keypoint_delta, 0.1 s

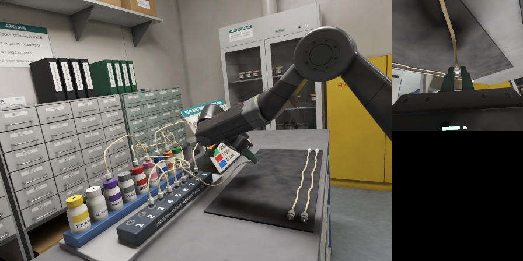R 166 279 796, 59 76 27, -35 -7 94, 14. Base. Camera 356, -2 19 98, 99 13 0

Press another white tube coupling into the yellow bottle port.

R472465479472518506484518482 B500500500
